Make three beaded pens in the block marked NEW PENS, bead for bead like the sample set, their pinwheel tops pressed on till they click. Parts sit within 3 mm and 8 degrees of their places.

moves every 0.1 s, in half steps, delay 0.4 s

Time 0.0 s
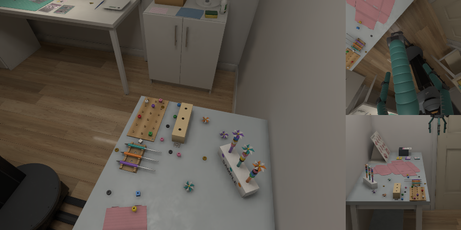C550 R401574276500600499475499403128e350488305

hold
B503500503
B512500510
B524500519
B535500529
B545499538
B553497544
B559494549
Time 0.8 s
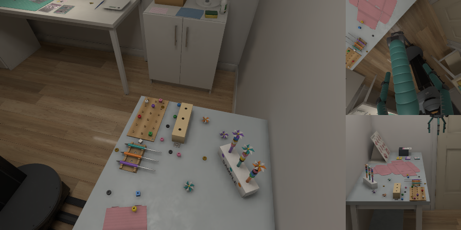C550 R407574279501600499478499402128e356488306

B563492552
B564490553
B562488552
B557486549
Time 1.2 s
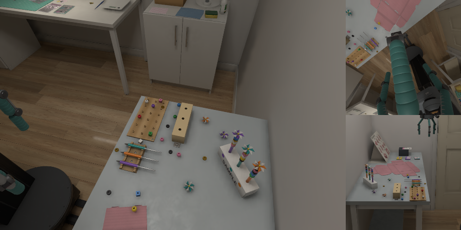C550 R432574288501600499489499401128e374488309

B551485545
B544486539
B535487531
B524490522
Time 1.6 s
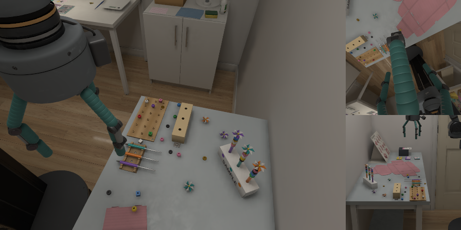C550 R469575304500600499507499400128e411488315

B512495512
hold
hold
hold
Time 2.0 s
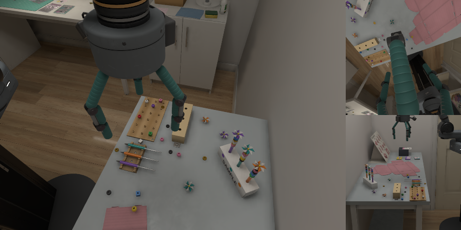C550 R487575313500600499517499401128e428488318

hold
hold
hold
hold
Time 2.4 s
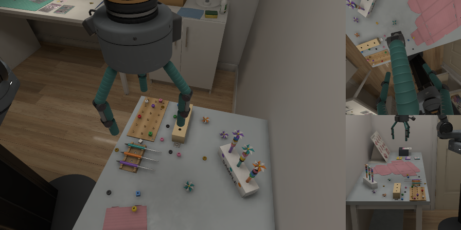C550 R487574314501600499517499402128e429488319

R500502500
R500512500e500512500
R500526500e500528500
R500540500e500540500
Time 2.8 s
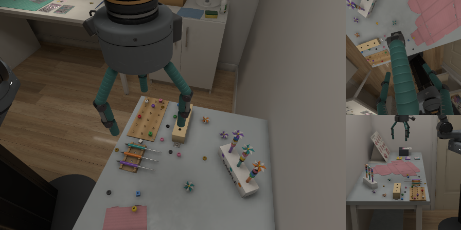C550 R487574314501600499517499402128e429488319

R500550500e500544500
R500554500e503544500
R500546500e501542501
R500540500e500540500
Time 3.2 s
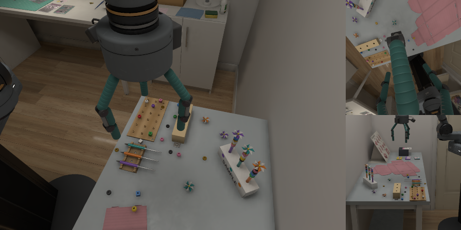C550 R487580314501600499517499402128e429493319

R500538500e499540499
R500542500e500542500
R500542500e500542500
R500540500e500542500
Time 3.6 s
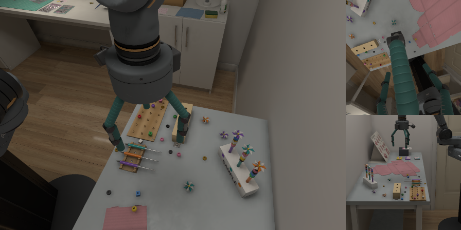C550 R487591314500600499517499402128e429503319

R500540500e500542500
R500538500e500542500
R500528500e497540500
R500514500e497526500
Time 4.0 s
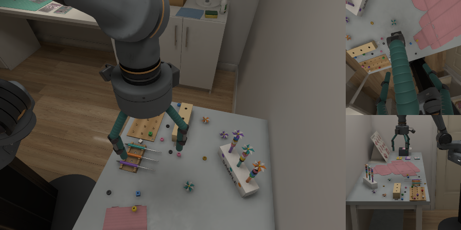C550 R487600314501600499517499402128e429512319

hold
hold
hold
hold
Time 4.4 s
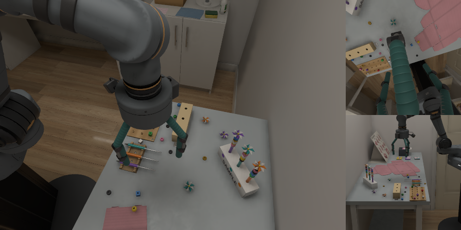C550 R487606314501600499517499401128e429520319

R499504501500500500460
R496514510500500500460
R493528521500496500460
R492544526500478500460
R492556523500458500460
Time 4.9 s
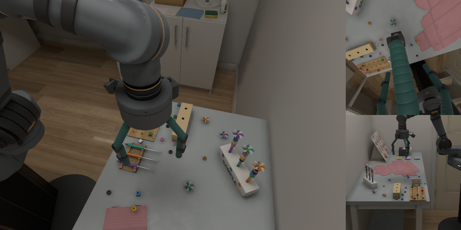C550 R487606314501600499517499402128e429520319

R493552516500444500460
R493544513500436500460
R495538511500436500460
R496540510501436501460
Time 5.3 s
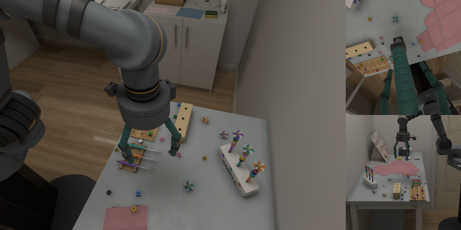C550 R486614318500600499529499404100e430520321

R496540510503434500460
R496538510501436499465
R496536510500436500500
R496538510500434500500
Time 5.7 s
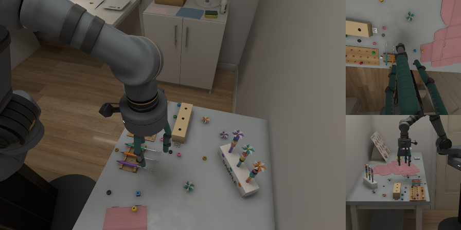C550 R485624321500600499570499428064e433521320

R497540511501436499500
R495542511501436501500
R495548514500440500500
R495554520501446499500
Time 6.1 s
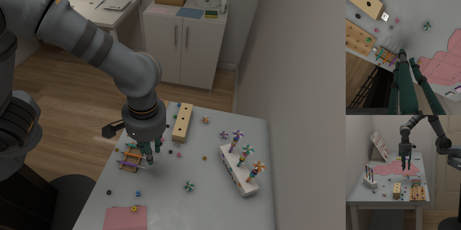C550 R484632323500600499596500471028e437523320

R492546520501466499500
R493534516500488500500
R496518510
hold
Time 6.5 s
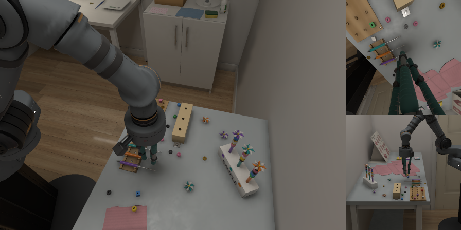C550 R483641326500600499599500512024e441526321

hold
hold
R500512503
R499526507
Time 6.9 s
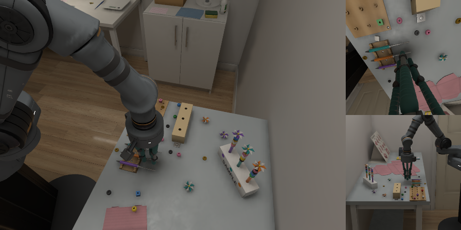C550 R482649330500600499596500528024e445529324

R499528504
R499522501500498500476
R500512500
hold
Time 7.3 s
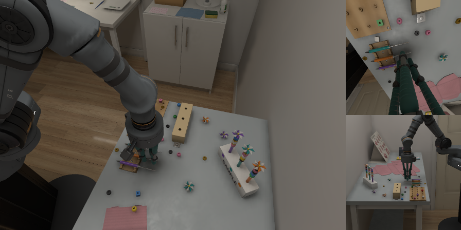C550 R482651330500600500596500527024e447530324

hold
hold
hold
hold
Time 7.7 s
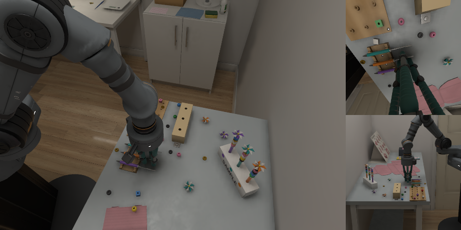C550 R481655330500600500596500528017e449532325

hold
R500496500
R500480500
R503462503499502499500
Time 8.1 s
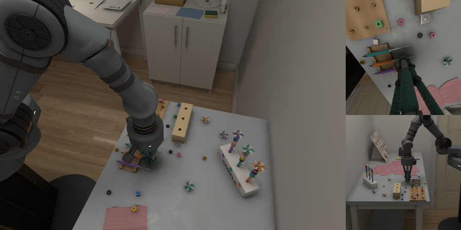C550 R481655331500600500596500528009e448532325

R510442513490506487500
R517430522477512475500
R517440522467514468500
R516458521465516464500
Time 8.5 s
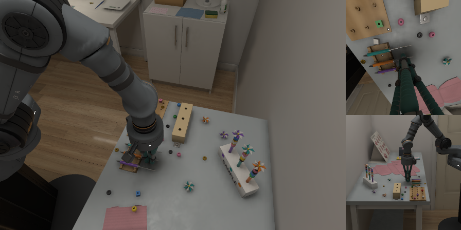C550 R482652331500600500596500528008e446529325

R517466519467516463500
R516466521467516460500
R519466524466516454500
R522464526466516448500
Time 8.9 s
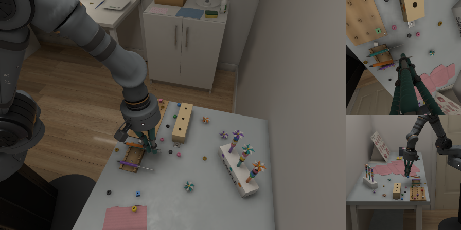C550 R485639335518597483597486521008e433522336

R526462531465516444500
R528462532465514441500
R529464533465510439500
R530466535466508437500
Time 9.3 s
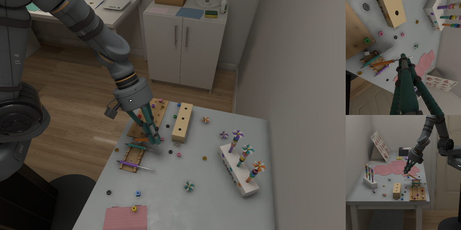C550 R488631339542580458591460515008e430524354

R531468538467506436500
R538470544470502441500
R548472551475500451500
R543484544484500468500
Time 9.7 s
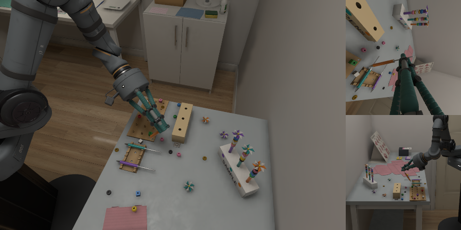C550 R494624346564543437568430521008e435539380

R532498533
R517502519
hold
hold
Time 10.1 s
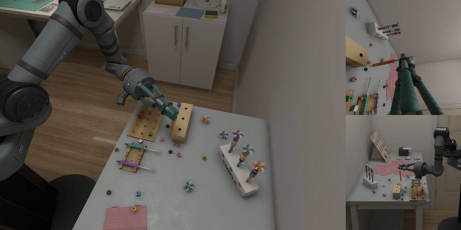C550 R503617356571504429538414534008e441559394

hold
R501512501500500497500
R500524503
R500530503
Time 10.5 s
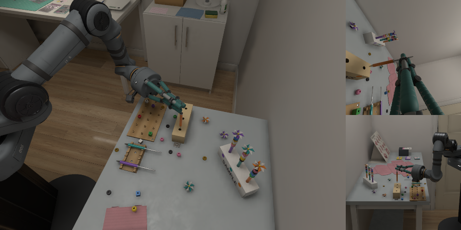C550 R506617359572500430535413536008e441561394

R499532501
R500534500
R500536500
R500536500
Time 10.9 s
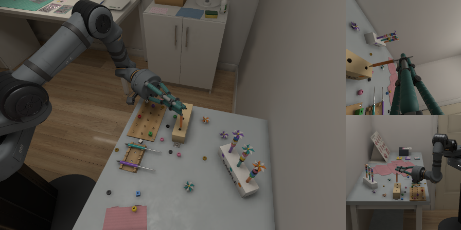C550 R506621359572499430534413536008e442566396

R500532500
R500520500
hold
hold
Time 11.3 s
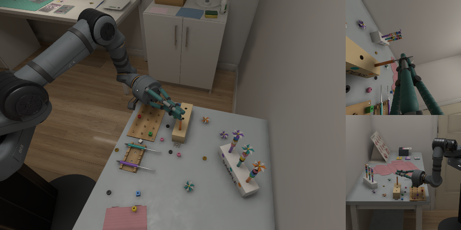C550 R506628359571499430534413536008e443573398

hold
R500500500500500500500
hold
hold
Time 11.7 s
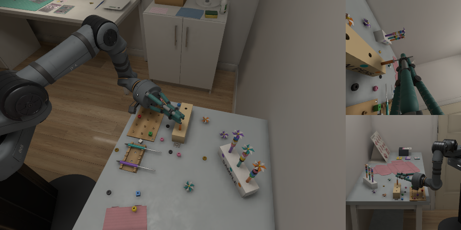C550 R506631359572499430533413536008e443575398

hold
R501502501500500500513
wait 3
R499498499
hold
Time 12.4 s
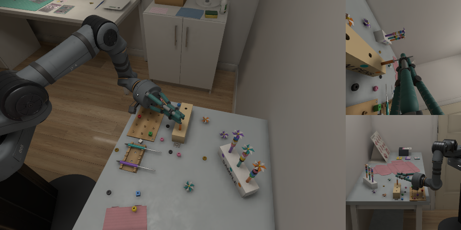C550 R506632359572499430533413536015e443575398

R496500504
R483502517501500501500
R472504520503500506500
R463506506506500511500
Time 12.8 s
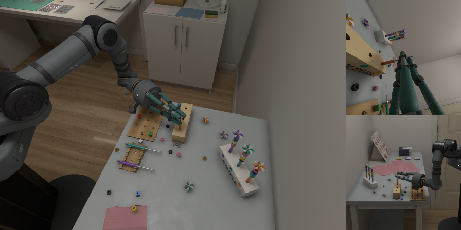C550 R506631359572499430534413536021e443575398

R464508488512500525500
R470510474521498545500
R477514467528496557500
R479516467532494562500
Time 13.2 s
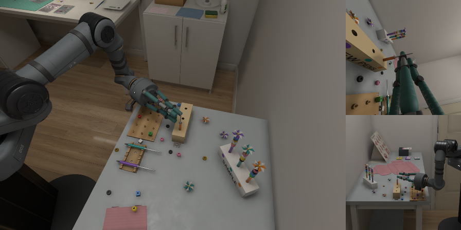C550 R502632362572502430536413535021e441574400

R481518468534494563503
R482520469534490563500
R484520471534488560500
R482520472535486559500
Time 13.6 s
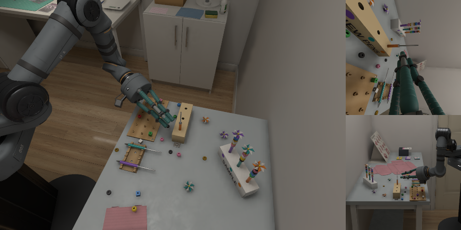C550 R495635356566542438567429522021e436547388

R485520475537484557500
R490518479535482547500
R494516483533484540500
R490518482532484539500
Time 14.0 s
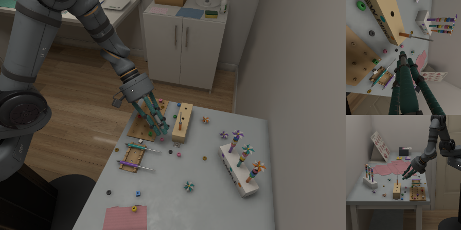C550 R490639350542580458591461515024e436529362

R484524476535482539500e539516404
R480526472535484536500e542524401
R477524472525490523500
R480520481
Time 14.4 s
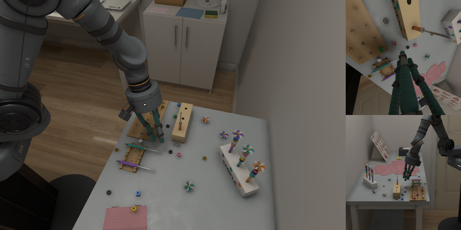C550 R488643345516597482597487521024e440526344

R486512492504498501500
hold
hold
hold
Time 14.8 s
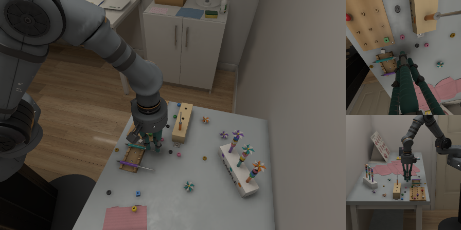C550 R483648340500600499596500528024e446530330

R503514500
R504530498
R504532498
R503524500500500500476
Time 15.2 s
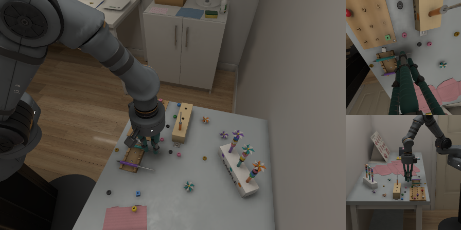C550 R483649339500600500596500528024e445530329

R500512500
R500504500
hold
hold
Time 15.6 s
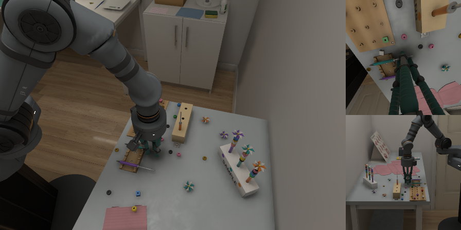C550 R483654339500600500596500528024e449532330

hold
hold
hold
R500496500
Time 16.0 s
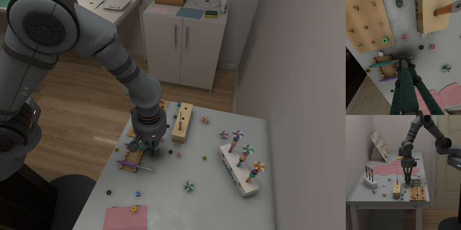C550 R483655339500600500596500528009e450533330

R501480501500500500500
R504460504499502499500
R512436514488506489500
R517424522477510478500
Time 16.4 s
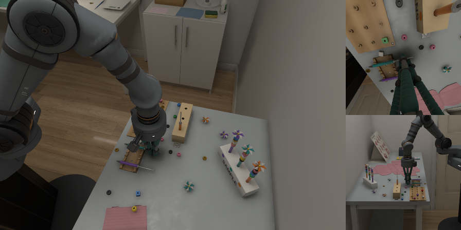C550 R483655339500600500596500528008e450533330

R516434527468514467500
R515448525464518460500
R518454525461520454500
R522454526459520450500
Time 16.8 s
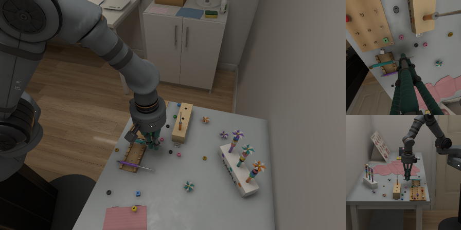C550 R485645341506600495597495525008e444529331

R525456532461518446500
R528456535462516441500
R528458538463514437500
R531462540465512436500
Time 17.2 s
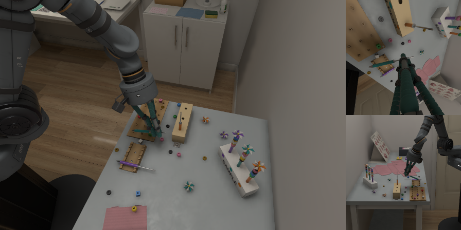C550 R489632347535586464594468516008e431523350

R534466543465510436500
R536472546465506436500
R541478553469502440500
R549486561475500448500
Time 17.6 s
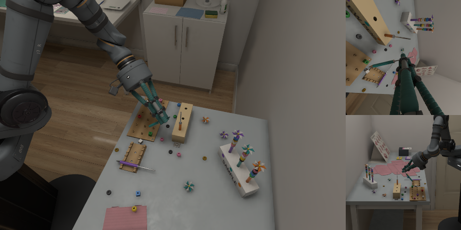C550 R494624354558557442577439517008e431529368

R548494557482500464500
R538502544491498480500
R523502528
hold
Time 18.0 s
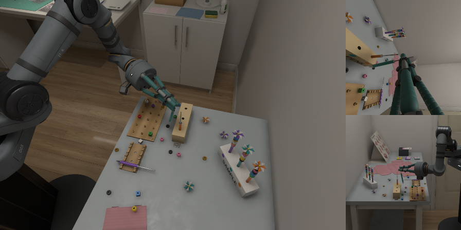C550 R503618364570513430546417531008e436552393

R503502503
hold
hold
hold
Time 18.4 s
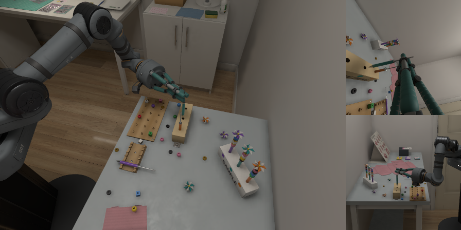C550 R510618372571500430535413535008e440567400

R497510500
R497522500499500501500
R499528501
R501530501
R500532500
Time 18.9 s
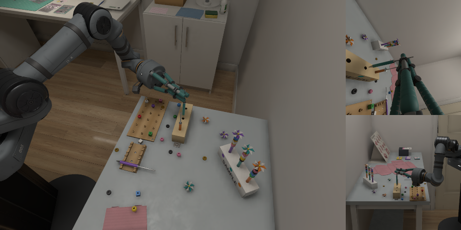C550 R510618372572500430535413536008e440567400

R500534500
R500534500
R500530500
R500518500
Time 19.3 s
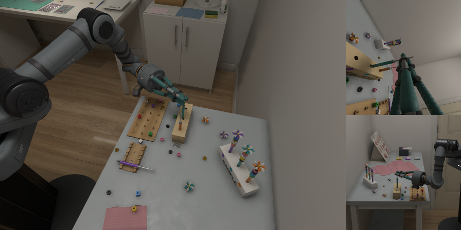C550 R510624373571499430535414536008e440572401

R500506500
hold
R500502500501500501500
hold
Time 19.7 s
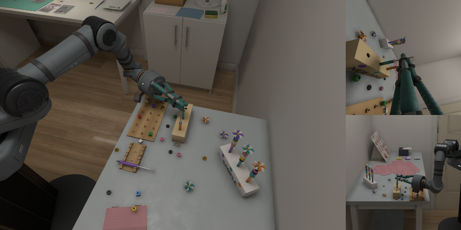C550 R510631373571499430535414536008e441579402

R500502500500500500513
hold
hold
hold
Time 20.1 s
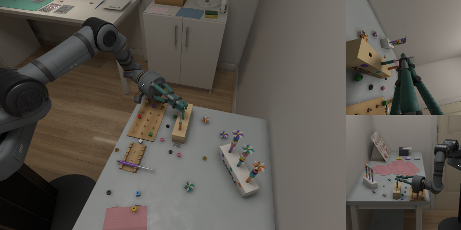C550 R510631372572500430535413536008e441579402

R497500503
R488500513
R476500519
R468500505500500503500
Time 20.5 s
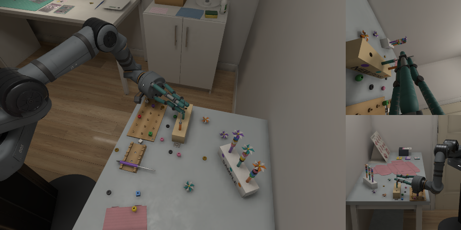C550 R510632373572500430535413536021e441579402

R466504484503500508500
R465508456513500524500
R465510436521498539500
R467512430525498552500
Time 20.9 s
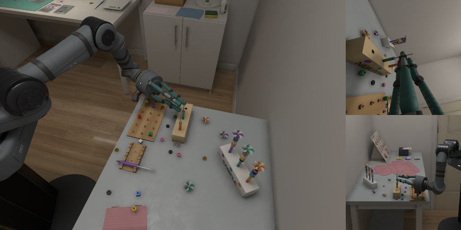C550 R506632375572500430535414536021e439579404

R472514434531496560500
R476516441532494562500
R476518441532492562503
R475520443534490560500
